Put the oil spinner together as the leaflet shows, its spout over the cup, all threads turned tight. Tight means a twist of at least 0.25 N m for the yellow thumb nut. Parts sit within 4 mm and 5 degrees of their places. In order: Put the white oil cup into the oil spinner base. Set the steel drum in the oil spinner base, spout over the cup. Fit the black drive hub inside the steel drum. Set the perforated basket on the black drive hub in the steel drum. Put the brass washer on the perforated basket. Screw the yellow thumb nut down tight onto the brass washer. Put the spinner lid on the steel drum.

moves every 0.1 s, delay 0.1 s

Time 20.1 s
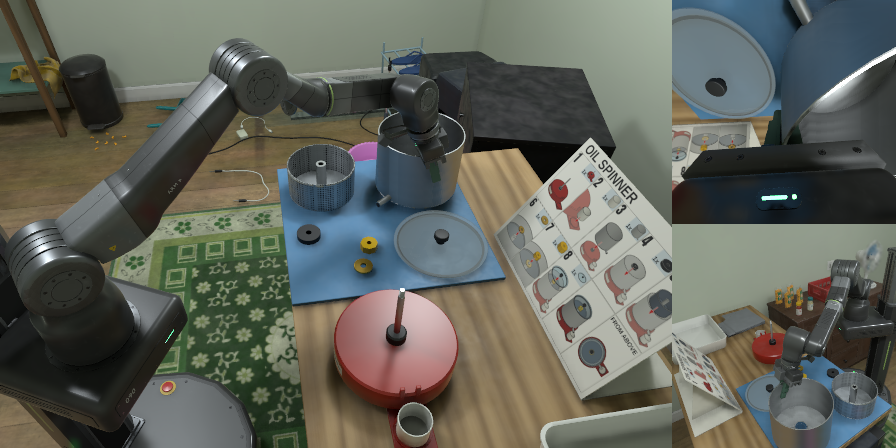C545 R559685483531595503483502599004e463598441

R497456474503494500500
R496467461502491501500
R496474454501490501500
R496476453502489500500
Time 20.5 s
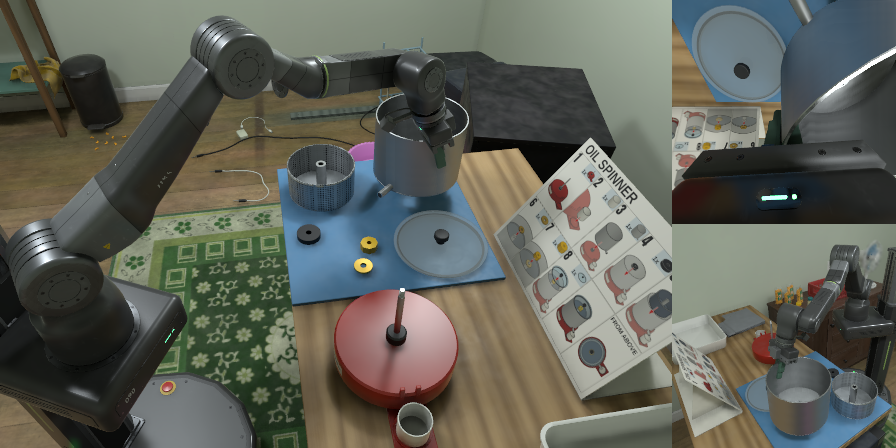C545 R558668473530595507474501596004e459585432

R495477453502489500500
R495476452501489501500
R495476453501489501500
R495477453502489500500
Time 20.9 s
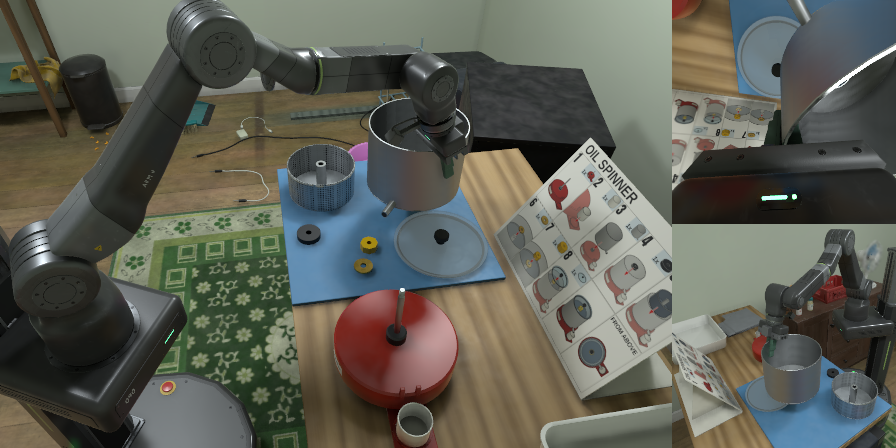C545 R556657449528595513455501589004e455571415

R495477453502489500500
R495476453501489501500
R495477453501489501500
R495478452501489500500
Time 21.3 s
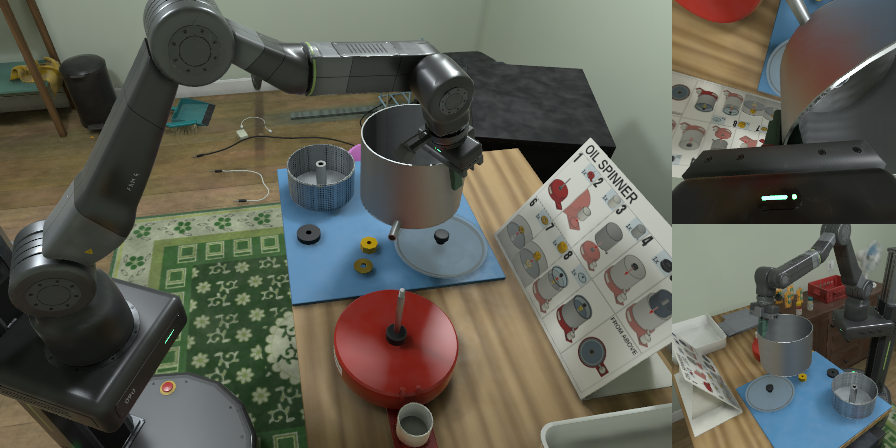C545 R555648431525595518442500581004e452566406

R495479451501489501500
R495479451501489501500
R495480451501489501500
R494481451501489501500
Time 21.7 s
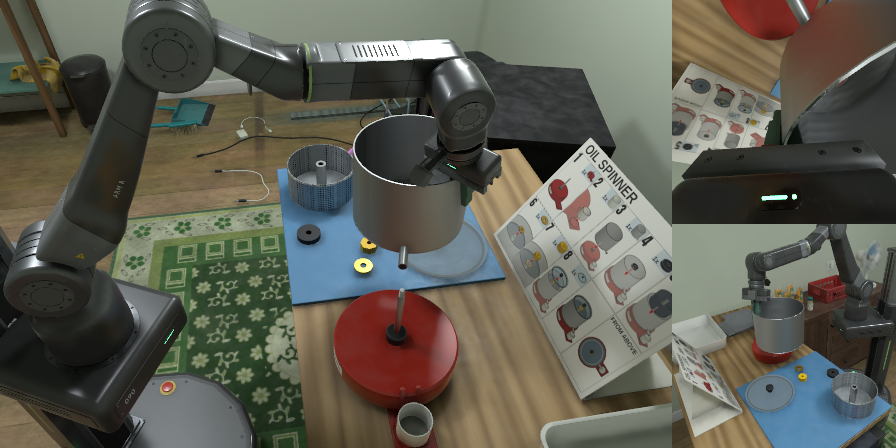C545 R554638407521595523426500568004e450561392

R494484450501489501500
R495485450501490500500
R495487452501490501500
R495491457501491501500
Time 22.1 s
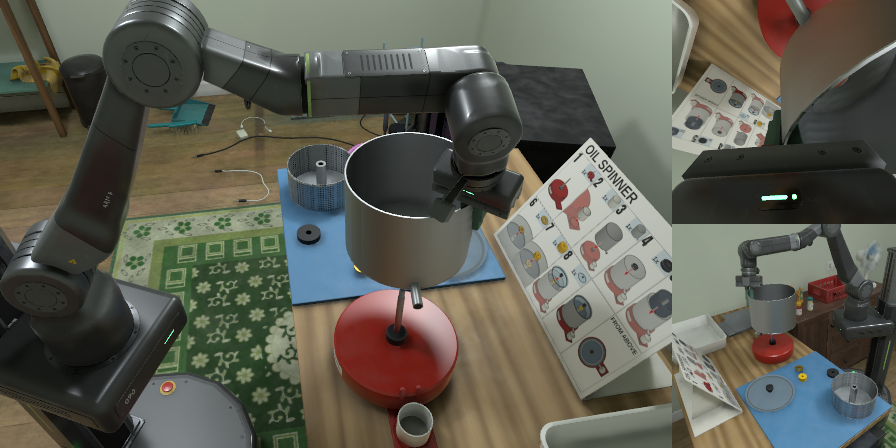C545 R552632388518595526417500556004e450561385

R496503468501494501500
R496512480501496501500
R497515490
R498513496
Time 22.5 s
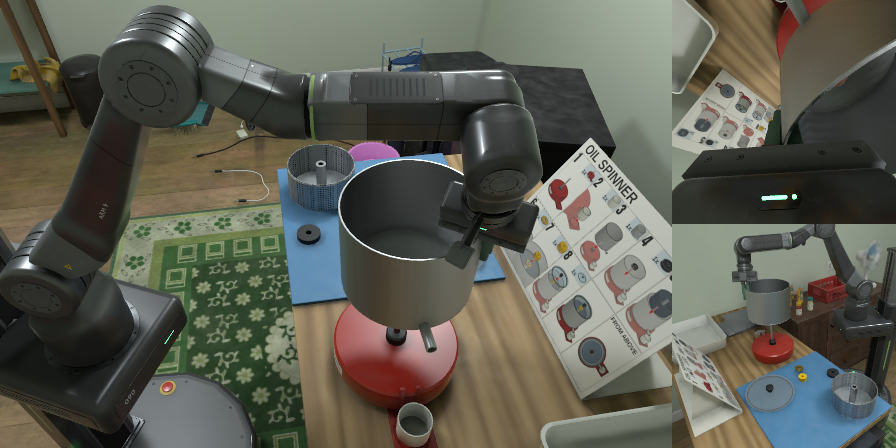C545 R551633373515595528411501546004e452562378

R498507500
hold
hold
R498499500
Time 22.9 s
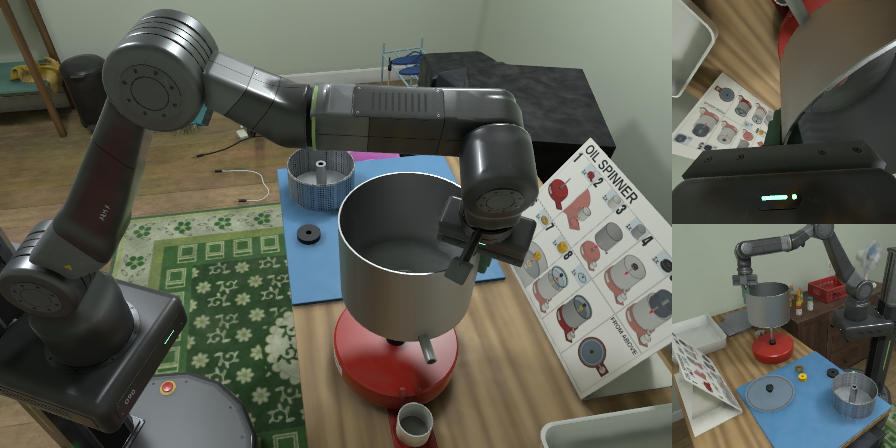C545 R551637372515595528411501546004e453563378

R498499500501500503500
hold
hold
hold
hold
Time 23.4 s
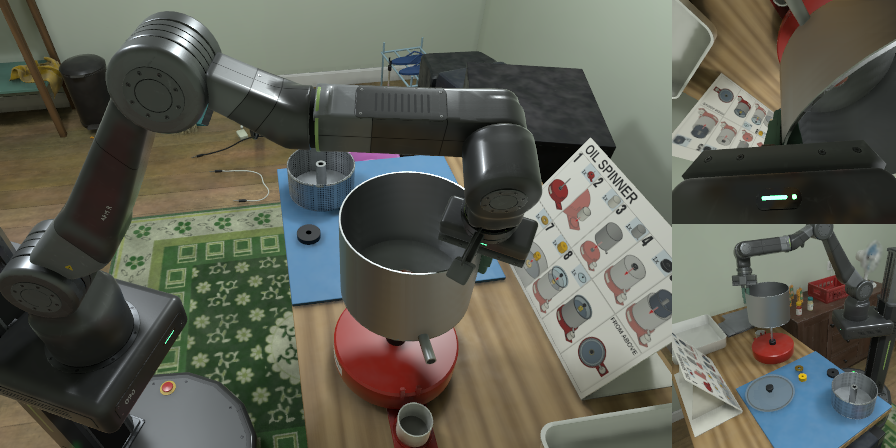C545 R551637372514595528411500546004e454564378

hold
R497499500501500502500
R497500501
hold
hold
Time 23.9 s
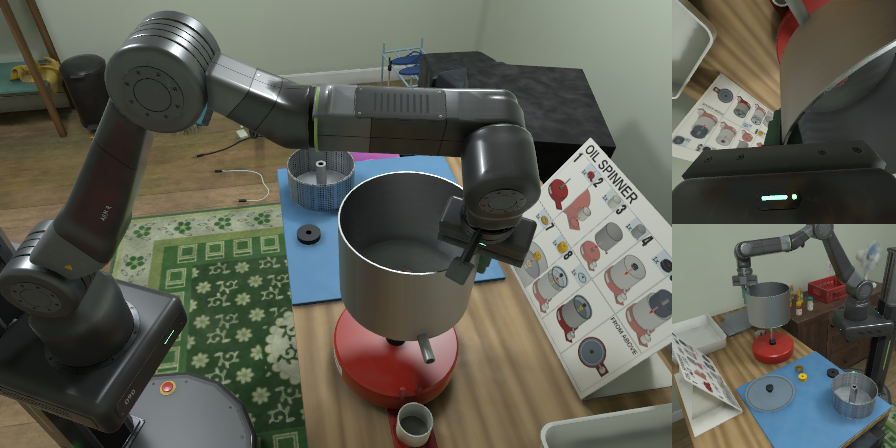C545 R551637373514595528411499546004e454564378

hold
R498506500501501502500
R497515500501502503500
R497526500
R497534499500501503500
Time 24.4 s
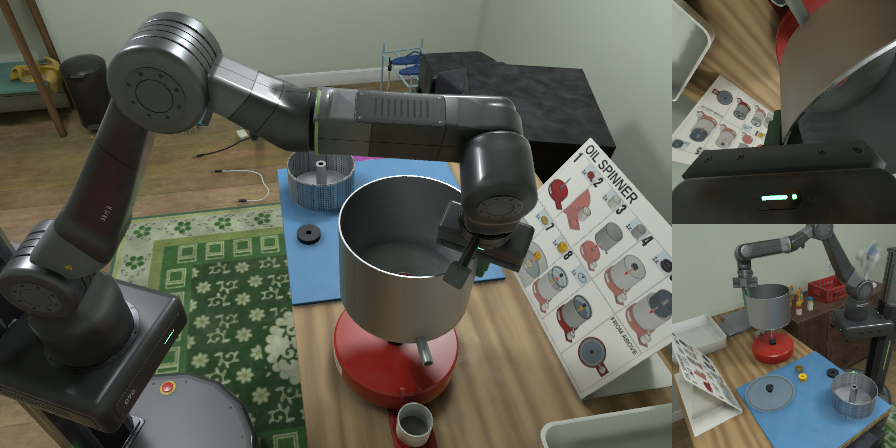C545 R551641373514595528412499547004e454564378

R498540499
R498541500
R497536500501500503500
R497529500
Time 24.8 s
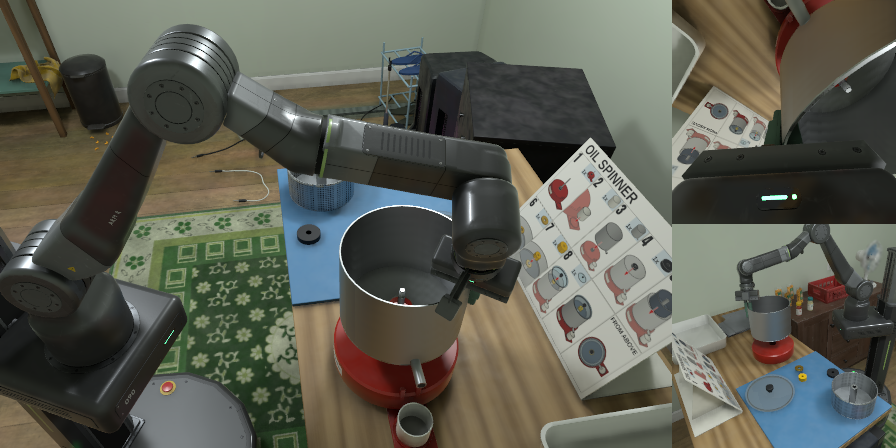C545 R551658373513595527412499548004e459568378

R497519500
R497512500
R498505500
hold
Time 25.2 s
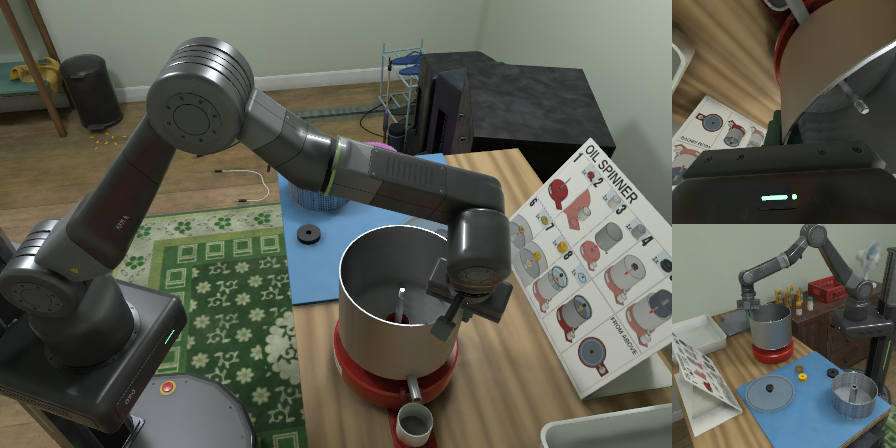C545 R551668373513595527412498548004e462571378

hold
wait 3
R498499499
R499501499
R499503499
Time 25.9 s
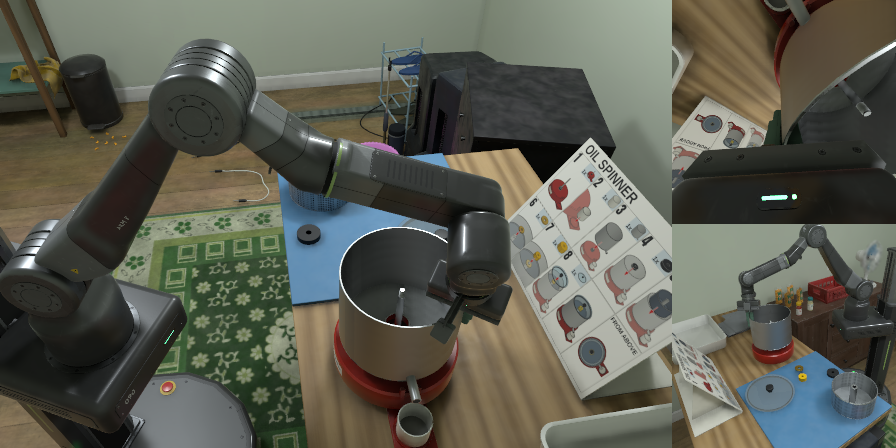C545 R551669372512595527412498548004e462571377

R498504499
R497504500
R498504500
R498504500
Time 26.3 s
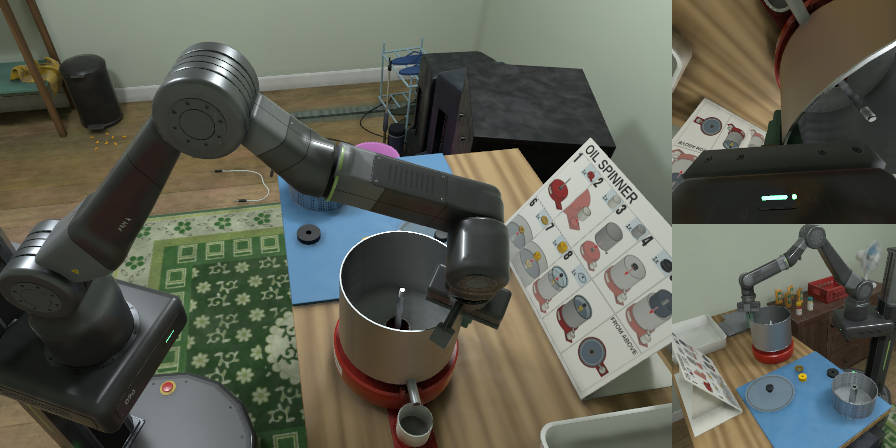C545 R551671372512595527412498548004e463572377

R498504500
R498503500
R498503500
R498504500
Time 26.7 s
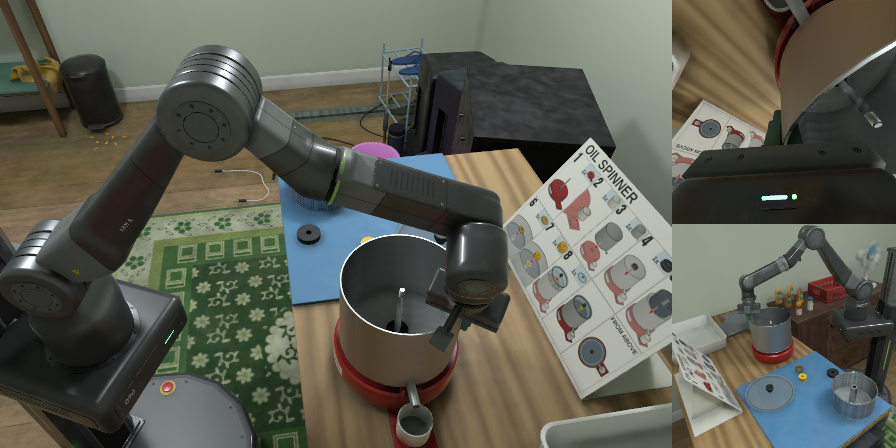C545 R551673372512595527412498548004e464573377

R498504500
R498504500
R498502500
hold
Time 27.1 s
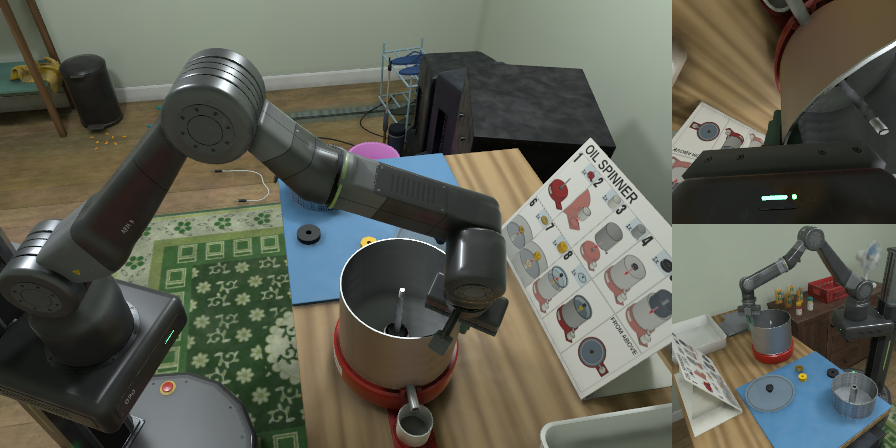C545 R551676372512595527412498548004e465574377

hold
R498502500500500500519
hold
hold
hold
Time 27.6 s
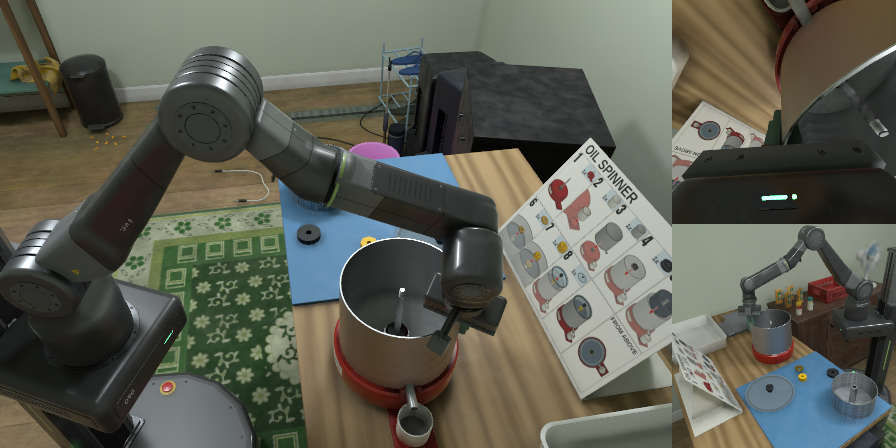C545 R551676372514595526412499548004e465573377

hold
hold
hold
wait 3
R500500500
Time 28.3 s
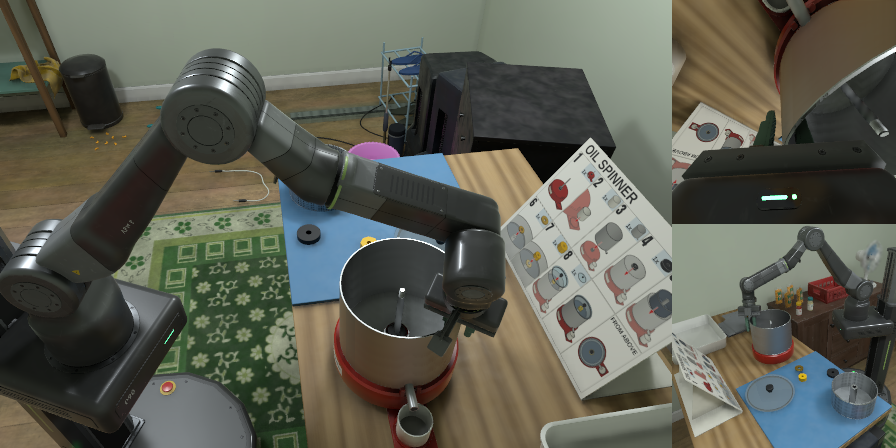C545 R551676372512595527412498548023e465574377

hold
hold
hold
R499490499500500499500
R499478499
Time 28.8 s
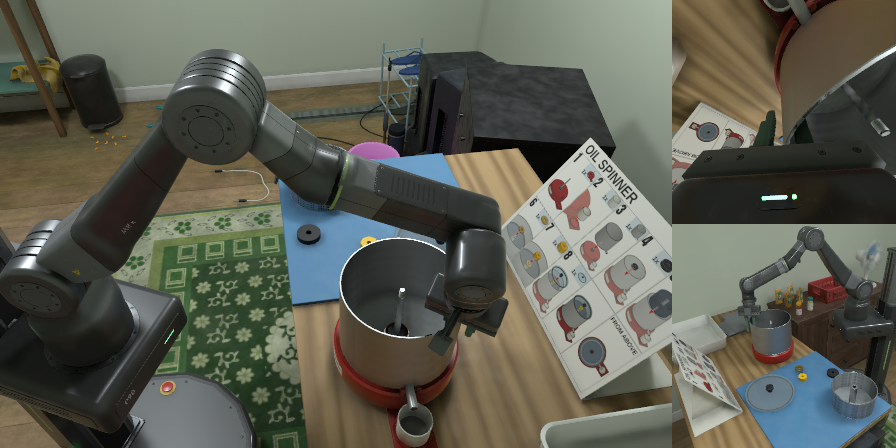C545 R551676372512595527412498548023e465574377

R499465500500500499500
R498457501500500499500
R495455505500498499500
R489461511499494500540
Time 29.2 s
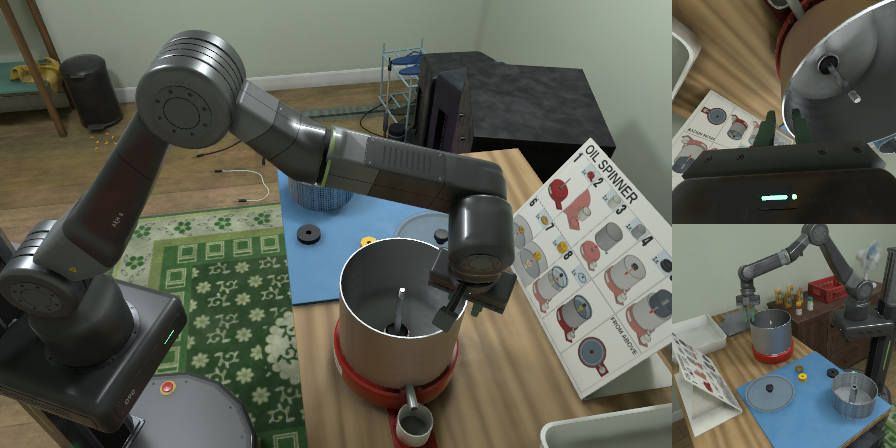C545 R551659373514595527412499548023e460569378

R477475525495488501540
R467487539493482502540
R460493548491478503540
R457497550490477503532
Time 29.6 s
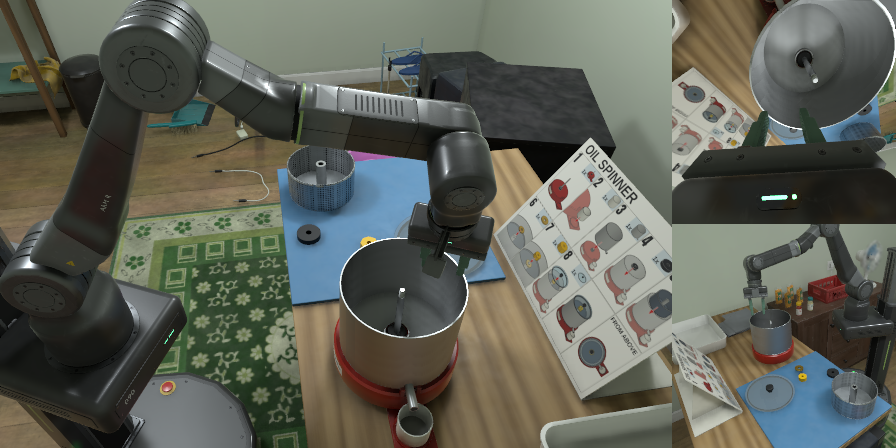C545 R540649386507597522404501528055e451561384

R457501550489476502500
R457505549489475501500
R459512549490474500500
R460518548490474499500
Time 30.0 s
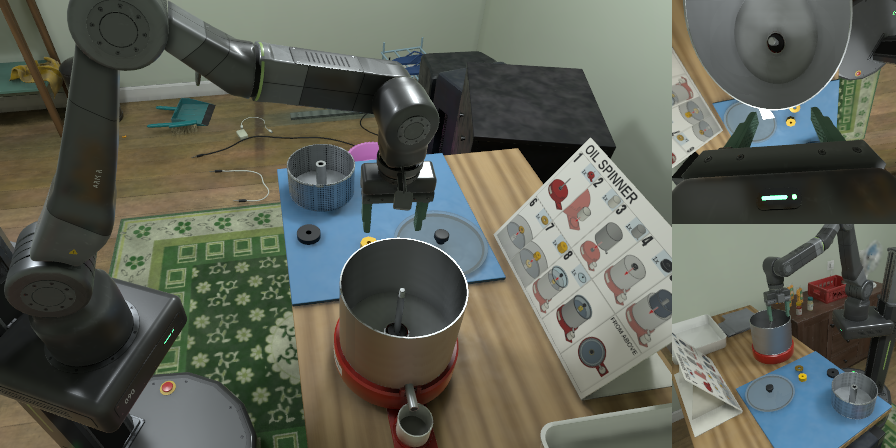C545 R521650408500600506400500491076e439555396

R462525546489474497500
R464531544490475496500
R467537541491475495500
R469542539491475495500
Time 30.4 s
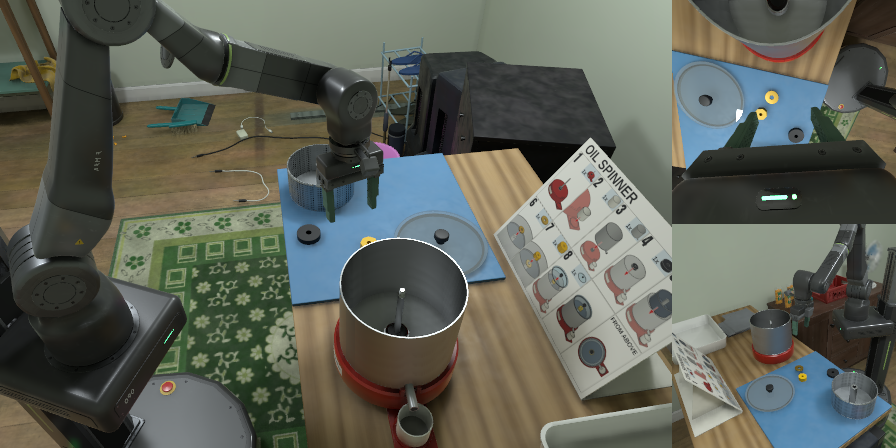C545 R504665431507599489414500449076e430553410

R471544538492476494500
R472545537493477493500
R473543536494477493500
R475541535495478493500
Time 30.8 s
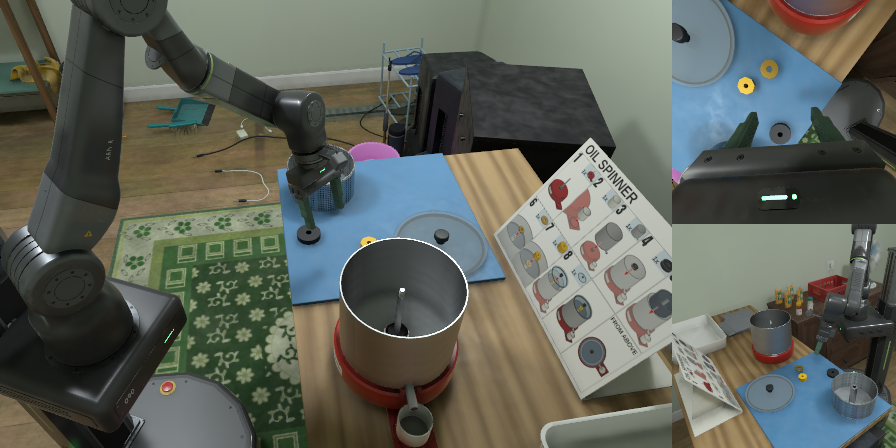C545 R493682446520596482435499424076e428557422

R478535530497482493500
R483528524498485494500
R488520516499489496500
R493513510500494498500
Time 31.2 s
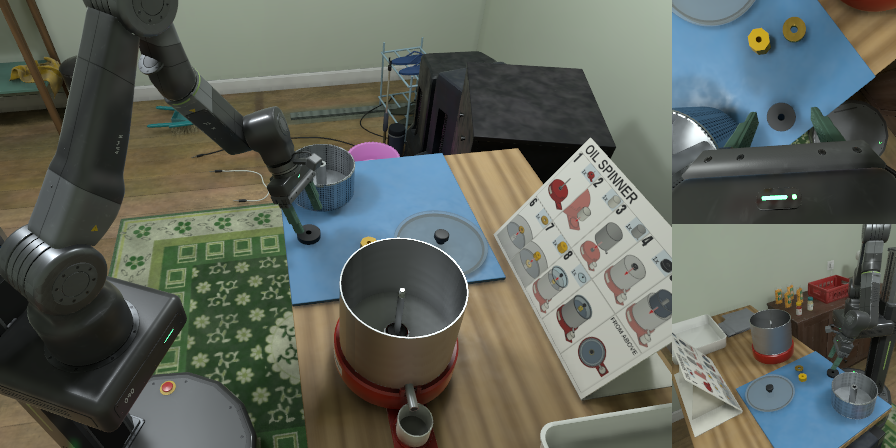C545 R484696458534593484457499410076e427564436

R497506504500497499500
hold
hold
hold
hold
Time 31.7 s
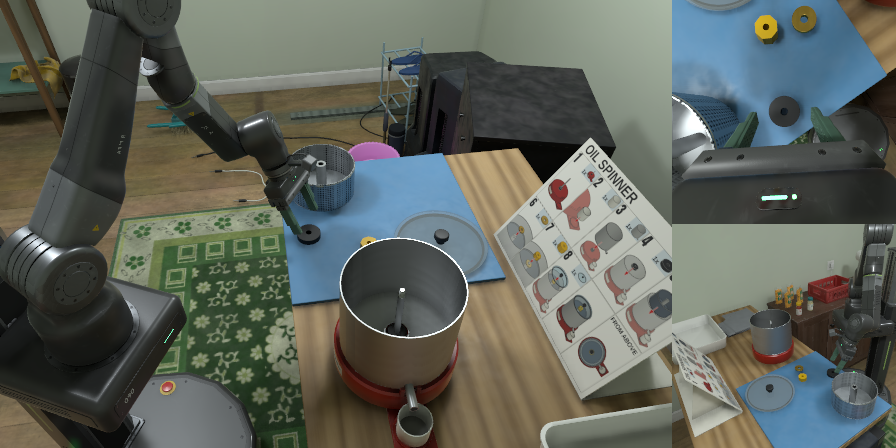C545 R483698460536592485461500408076e427566439

hold
hold
R500501499
hold
R500501499
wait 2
R500508499
R500516499
R500520499
